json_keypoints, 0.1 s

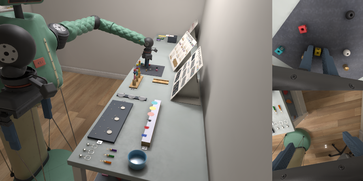R 508 -537 1192, 0 0 -100, 0 -100 0, 110. L 580 753 877, 0 0 -100, 50 -87 0, 21. Base. Camera 834 -859 1526, -18 86 -48, 97 23 4
{"right": {"points": [507.9, -537.2, 1311.9, 507.7, -472.2, 1191.9, 507.6, -602.2, 1191.9]}, "left": {"points": [580.8, 753.5, 996.7, 590.8, 735.4, 876.7, 570.1, 771.2, 876.7]}, "base": [0.0, 0.0, 0.000]}

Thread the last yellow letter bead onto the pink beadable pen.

{"right": {"points": [507.9, -537.4, 1311.9, 507.7, -472.3, 1191.9, 507.6, -602.3, 1191.8]}, "left": {"points": [581.1, 753.8, 996.8, 587.8, 740.8, 876.8, 573.3, 766.3, 876.8]}}
